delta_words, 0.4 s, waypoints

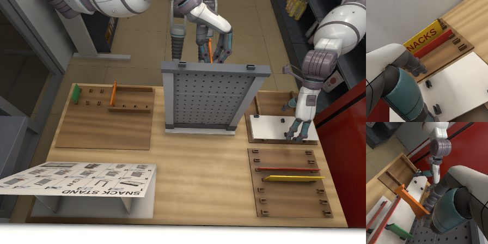R 112 468 477, 5 94 -34, 100 -5 1, 1, tips 22 47 153, 30 68 155, 6 69 154. L 467 706 374, 1 100 -1, 2 1 100, 118, tips 21 13 152, 30 -123 156, 6 -129 154. Base. Camera 1639, 4 89 46, 100 -4 0

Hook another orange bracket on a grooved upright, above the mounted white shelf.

R right 107 up 10 near 26 tipnear 1 close 1t502517494i499488496m500495498 L right 0 tipaway 0 open 1t500500500i500495498m500500500 B500500500
